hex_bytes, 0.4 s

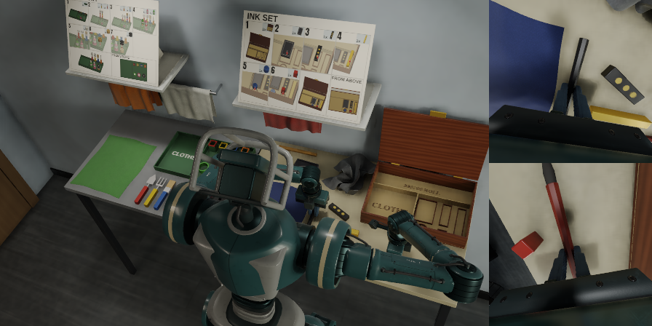R 285 1497 830, 0 100 0, 40 0 92, 15. L 33 1498 1040, 0 100 0, 92 0 -40, 13. Base. Camera 1512, -11 75 65, 99 15 0

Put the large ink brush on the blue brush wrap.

8007FE68E800800800FFF8057B76B77FE7FE911FEE800800800
